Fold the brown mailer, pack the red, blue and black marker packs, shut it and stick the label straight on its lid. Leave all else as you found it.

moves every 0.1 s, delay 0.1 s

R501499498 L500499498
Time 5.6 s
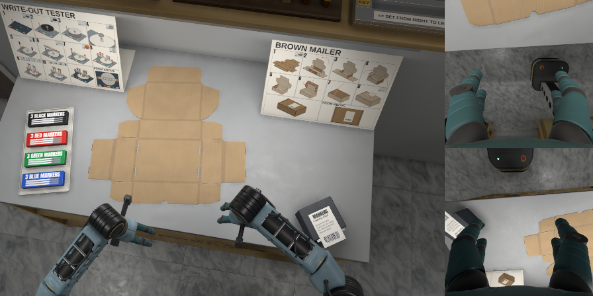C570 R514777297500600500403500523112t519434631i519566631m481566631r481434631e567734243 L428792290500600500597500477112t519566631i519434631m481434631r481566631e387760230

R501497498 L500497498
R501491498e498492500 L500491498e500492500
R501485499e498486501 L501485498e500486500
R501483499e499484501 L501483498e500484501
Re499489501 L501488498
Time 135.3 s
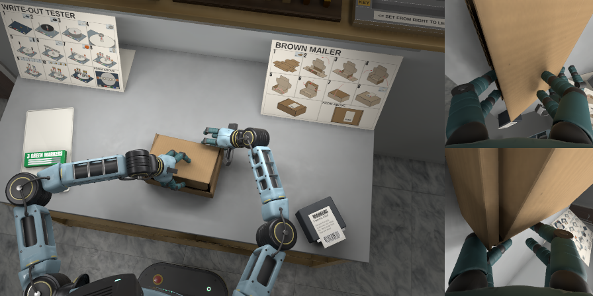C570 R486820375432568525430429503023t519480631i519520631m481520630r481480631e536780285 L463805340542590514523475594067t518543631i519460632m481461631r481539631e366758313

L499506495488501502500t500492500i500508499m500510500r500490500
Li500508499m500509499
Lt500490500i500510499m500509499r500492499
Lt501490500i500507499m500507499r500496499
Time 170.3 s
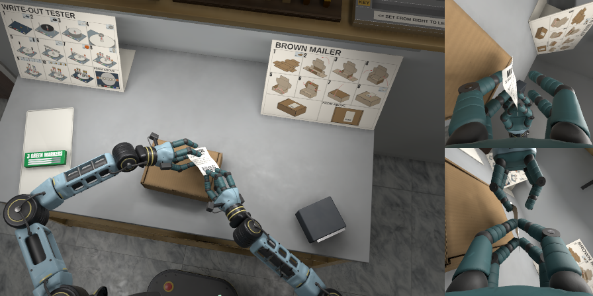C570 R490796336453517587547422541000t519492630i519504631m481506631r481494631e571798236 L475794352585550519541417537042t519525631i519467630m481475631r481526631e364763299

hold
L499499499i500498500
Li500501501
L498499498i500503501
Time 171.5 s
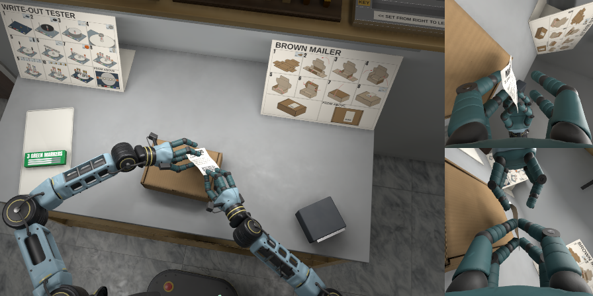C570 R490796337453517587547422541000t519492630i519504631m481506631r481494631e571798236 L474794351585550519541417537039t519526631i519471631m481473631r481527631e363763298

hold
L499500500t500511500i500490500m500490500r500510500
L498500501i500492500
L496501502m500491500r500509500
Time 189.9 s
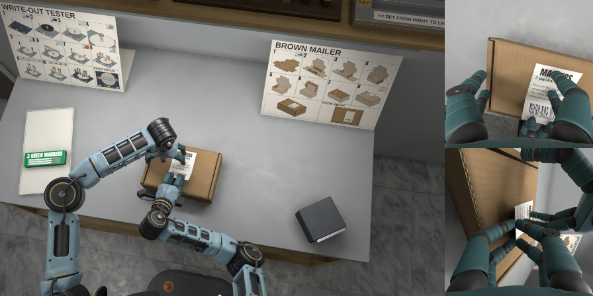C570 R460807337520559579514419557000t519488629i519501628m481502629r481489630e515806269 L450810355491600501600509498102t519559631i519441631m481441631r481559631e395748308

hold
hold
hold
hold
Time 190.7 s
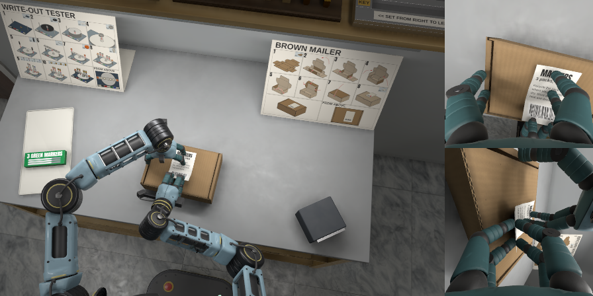C570 R460807336520559579514419557000t519487630i519501629m481502629r481488630e515806269 L450811355494600501600506497102t519559631i519441631m481441631r481559631e394749308

Rt500489500i500518501m500517501r500489500
Rt500484501i500521502m500520502r500485500
Rt500483501i500518502m500517502r500485500
Rt500487500i500511501m500510501r500488500
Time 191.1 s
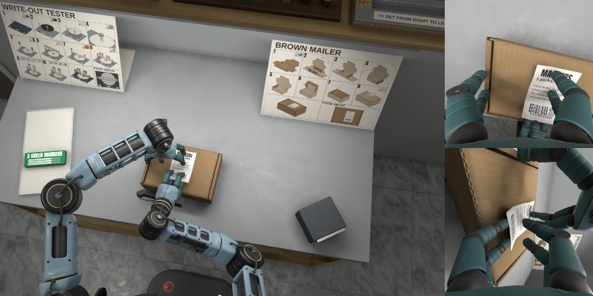C570 R460807337520559579514419557031t518472631i519519630m481520631r481474631e515806269 L450811355494600501600506497102t519559631i519441631m481441631r481559631e394749308

Rt500491500m500505501
Rt500495500i500499500m500499500r500498500
Rt500502500i500494499m500494499r500506499 Lt500501499
Rt500504500r500507499 Lr500500501
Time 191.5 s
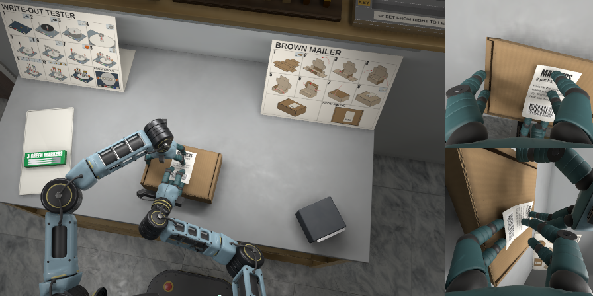C570 R460807337520558579514419557035t518470630i519522631m481522631r481471631e515806269 L450811355494600501600506497102t519559631i519441631m481441631r481559631e394749308

Ri500495499
R501499500t500503500m500497499
Rt500502500i500497500m500497500r500503500
R501498501i500499500m500499500r500502500 Lr500500501
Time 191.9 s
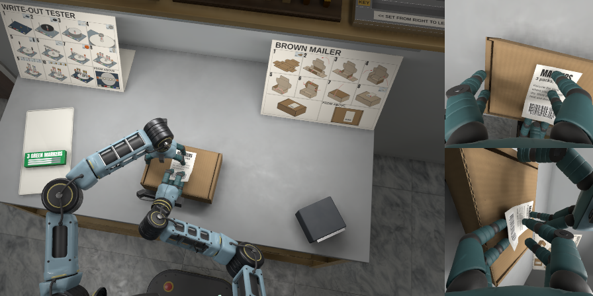C570 R460807337520559579514419557027t518474630i519517630m481517630r481476630e515806269 L450811355494600500600506497102t519559630i519441631m481441631r481559631e394749308

R501498501r500501500 Lt499501501
R501498502
R501498502i500501501
R502498502i500507501m500507501r500499501
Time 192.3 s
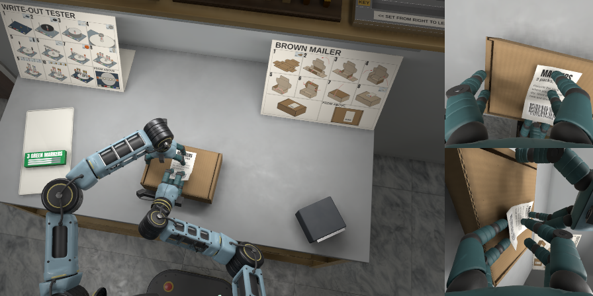C570 R460806337520559579514419557026t518475630i519517630m481517630r481477630e515806270 L450811355494600501600506498102t519559631i519441631m481441631r481559632e394749308

R502498502t500500501i500509501m500509501r500497501
R503497502
R502497502
R502497502
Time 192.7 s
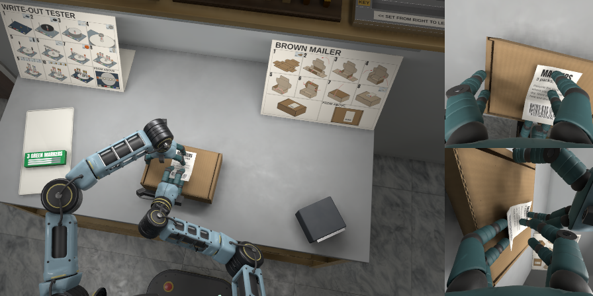C570 R460805337520559579514419557034t518475631i519525631m481525631r481475631e515805270 L450811355494600501600506498102t519559631i519441631m481441631r481559632e394749308

R502498502
R502498502 Lr500500499
hold
hold
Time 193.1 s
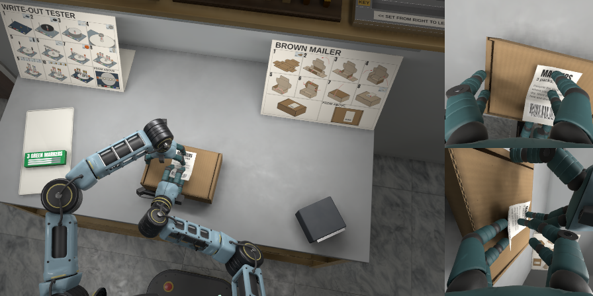C570 R460805338520559579514419557034t518475631i519525631m481525631r481475631e514805270 L450811355494600502600506498102t518559631i519441631m481441631r481559631e394749308

Lt500501500
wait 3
R501500499 Lr500500501
R501500497
R500501496
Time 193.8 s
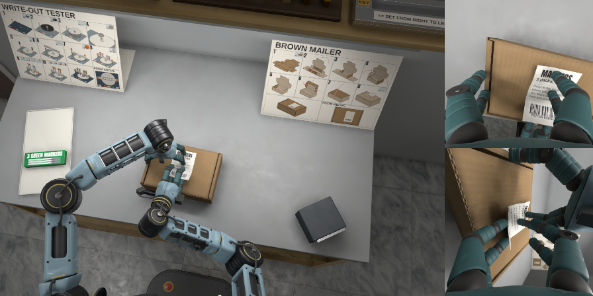C570 R460804338520559579514419557034t518475631i519525631m481525631r481475631e514805270 L450811355494600502600506498102t518559631i519441631m481441631r481559631e394748308

R500501496 Lr500499500
R500501496e502499501
R500501495 Lt501501500
R500501495
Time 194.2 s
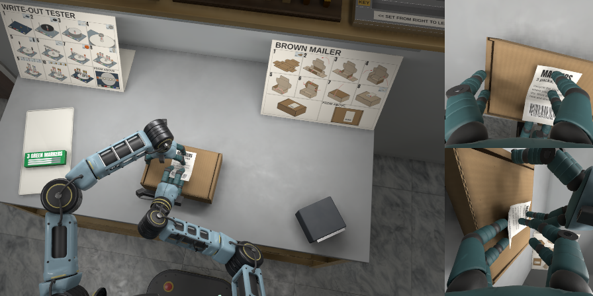C570 R460805337520559579514419557034t518475631i519525631m481525631r481475631e515805270 L450811355494600502600506498102t518559631i519441631m481441631r481559631e394748308

R500501495
R500500495
hold
hold
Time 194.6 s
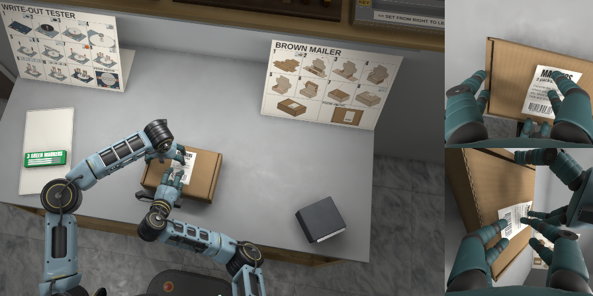C570 R460805335520559579514419557034t518475631i519525631m481525631r481475631e515805270 L450811355494600502600506498102t519559631i519441631m481441631r481559631e394748308

hold
hold
R505493492 L501503499
R511485483501500500500 L501498499
R531478479503500500500 L501493499
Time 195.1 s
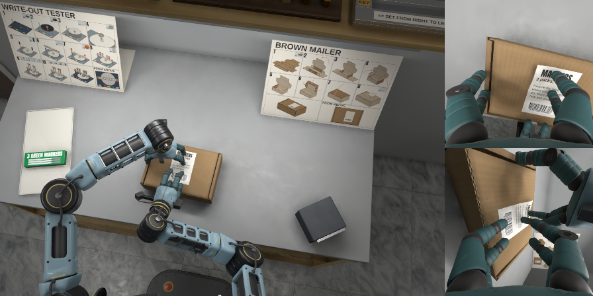C570 R460804334520559579514419557034t518475631i519525631m481525631r481475631e515805270 L450811355493600502600507498102t519559631i519441631m481441631r481559631e394748308

R551475479506500499500t500494500i500506500m500506500r500494500 L501489498
R570476481508500498500t500488500i500512500m500512500r500488500e561504486 L501489498
R581478482509500498500e572502479 L501491497500497502500t500499500
R585480485509501497500i500507500e577499471 L502494493500484501500
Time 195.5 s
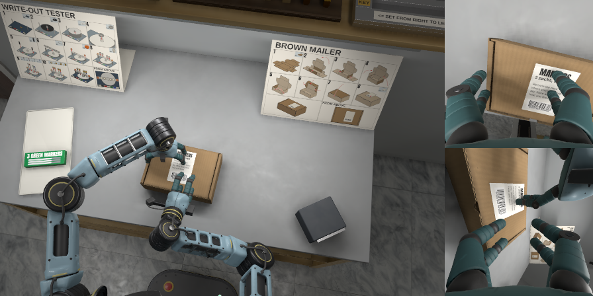C570 R475797328519554582513416552049t518467631i519532631m481532631r481468631e531807266 L450808355490600501599510497103t519560631i519441631m481441631r481559631e395747308

R585483490509501497500e577496462 L505496489500469500500
R585486495509501497500e576491453 L508498484500454500500
R580488499509501497500e572486448 L512499480500444500500
R559491499508501497500e552487459 L516500478499439500500
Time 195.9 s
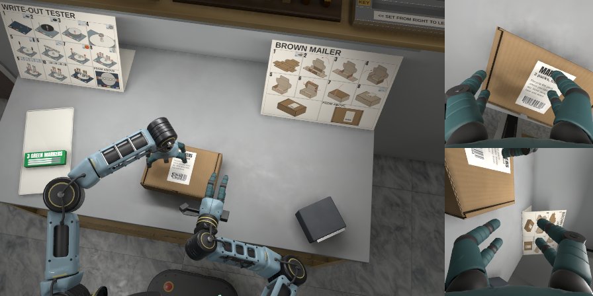C570 R502792325520546587511411544057t518463631i519536631m481537631r481463631e555805253 L452807352491600498595510530102t519559631i519441631m481441631r481559631e396746308

R534494499 L519500478499437500500
L520502481499439500500
L520503485500445500500
R500499500500500500500 L515503490500461500500
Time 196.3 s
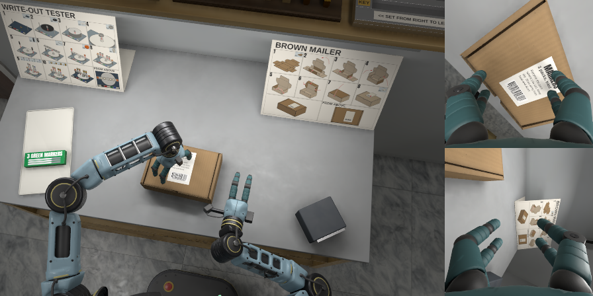C570 R513790325521540589510409539057t518463631i519537631m481537631r481463631e562803247 L458807346494599492557510582102t519559631i519441631m481441631r481559631e398746307

hold
hold
hold
hold
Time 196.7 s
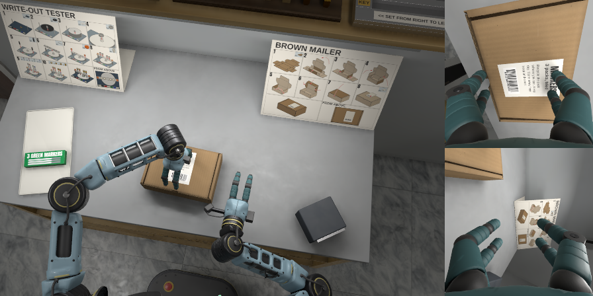C570 R513790325521541589510409539057t518463631i519537631m481537631r481463631e562803247 L461808344496599491534510594102t519559631i519441631m481441631r481559631e399746308

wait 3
R499500498
R498500498 L498500499
hold
hold
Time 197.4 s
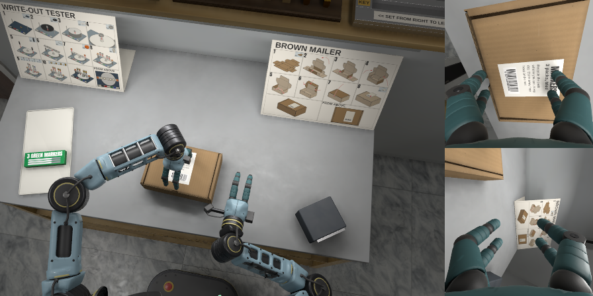C570 R513790325521541589510409539057t518463631i519537631m481537631r481463631e562803247 L461808344496599491533510594102t519559631i519441631m481441631r481559631e399746308

hold
hold
L500506499
L500513499
L500514499
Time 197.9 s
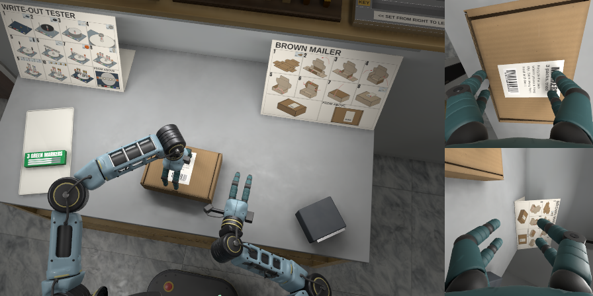C570 R513790325521541589510409539057t518463631i519537631m481537631r481463631e562803247 L461810344496599491533510594102t519559631i519441631m481441631r481559631e399746308

hold
L499501499t499500500
L498494497
R500500501 L495492481r500500501
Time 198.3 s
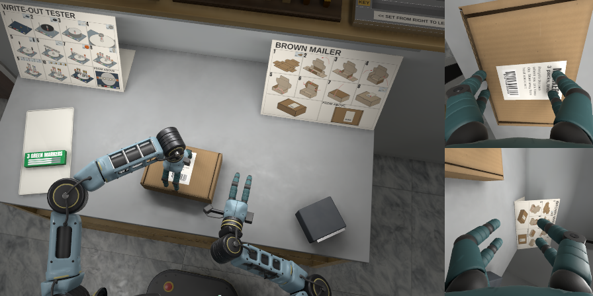C570 R513790325521541589510409539057t518463631i519537631m481537631r481463631e562803247 L461810344497600492533509594103t519560631i519441631m481441631r481559631e398746308

L491493464e479488496
L491501463
L493509474
L497512488
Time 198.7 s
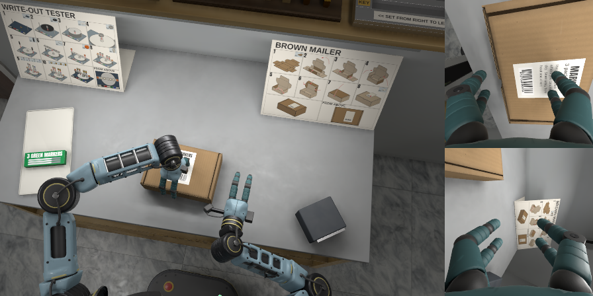C570 R513789325521540589510409539057t518463631i519537631m481537631r481463631e562803247 L458810335497600491534509594102t518559631i519441631m481441631r481560632e392744307

L499509497
L499500499r500499500
L499493496
L495491480t501499500r500498500
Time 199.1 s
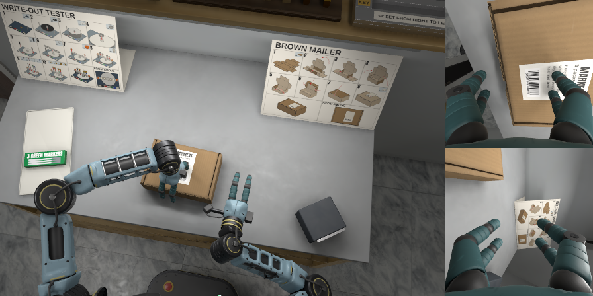C570 R513790325521541589510409539057t518463631i519537631m481537631r481463631e562803247 L458810334497600492533509594103t518560631i519441631m481441631r481560631e391744306

L491492464
L491501464
L494510475
L497513489
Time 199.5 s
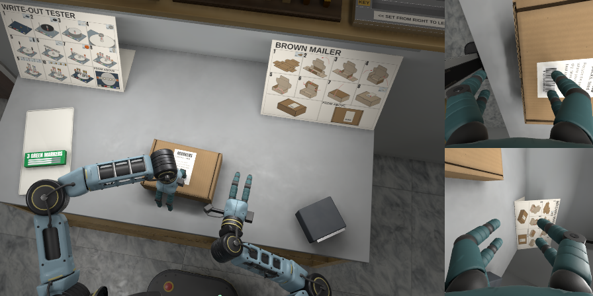C570 R513789325521540589510409539057t518463631i519537631m481537631r481463631e562803247 L456810325497600491533509594102t519559631i519441631m481441631r481558631e387742305

L499511497r500501500
Lt499500500
hold
hold
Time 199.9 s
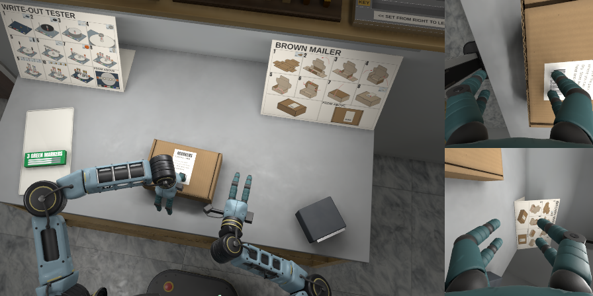C570 R513789325521540589510409539057t518463631i519537631m481537631r481463631e562803247 L456811324498600493533508594102t519559631i519441631m481441631r481559631e386743305

L495485502497504501500t499500501
L487466505497508501500
L467453514498514501500
L446452521499518501500
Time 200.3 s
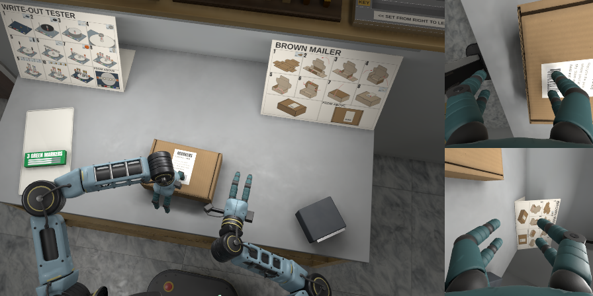C570 R513790326521541589510409540057t518463631i519537631m481537631r481463631e562803247 L453804326496600491540510591102t518559631i519441631m481441631r481560631e383741304

L430460525500520501500t501500500
L423467527500521501500e456496479
L422473526500520501500
L422476524500520501500
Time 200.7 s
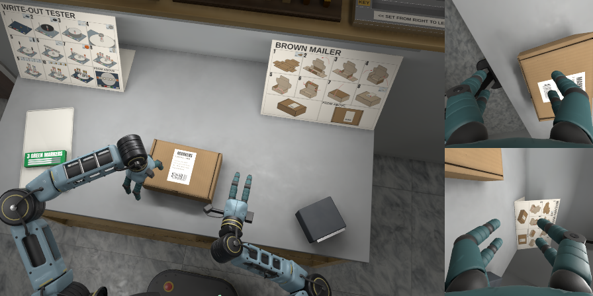C570 R513790325521541589510409539057t518463631i519537631m481537631r481463631e562803247 L431793334495600492558510581102t519559631i519441631m481441631r481560631e369739298

L421480522500519501500
L423484519500518501500
L442490514500513501500
L465495507
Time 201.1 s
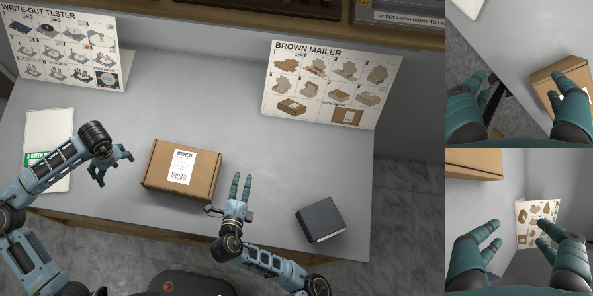C570 R513790325521541589510409539057t518463631i519537631m481537631r481463631e562803247 L408787341493600493573510568102t519559631i519441631m481441631r481560631e358741291

hold
hold
hold
hold
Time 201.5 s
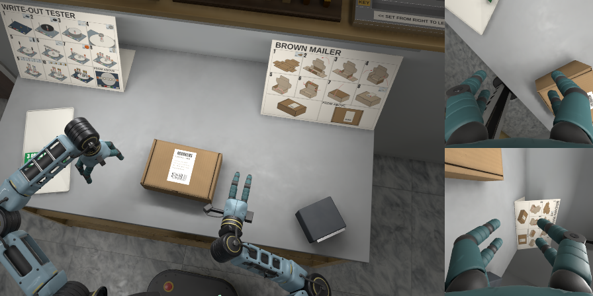C570 R513790325521541589510409539057t518463631i519537631m481537631r481463631e562803247 L404787342493599493574510566102t519559631i519441631m481441631r481560631e356742290

hold
hold
hold
hold
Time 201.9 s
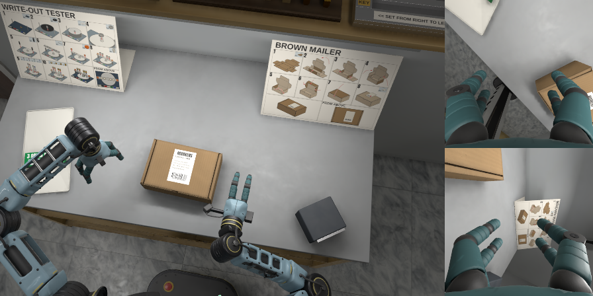C570 R513790325521541589510409539057t518463631i519537631m481537631r481463631e562803247 L404787342492599493574510566102t519559631i519441631m481441631r481560631e356742290

hold
hold
hold
hold
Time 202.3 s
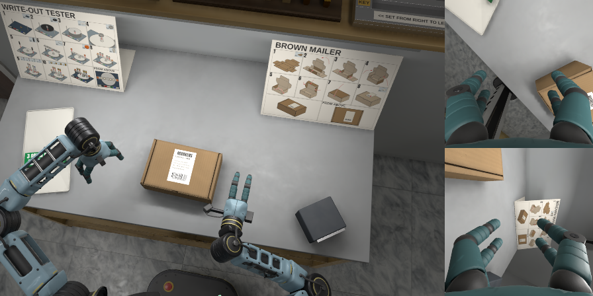C570 R513790325521541589510409539057t518463631i519537631m481537631r481463631e562803247 L404787342492599493574510566102t519559631i519441631m481441631r481560631e356742290

done
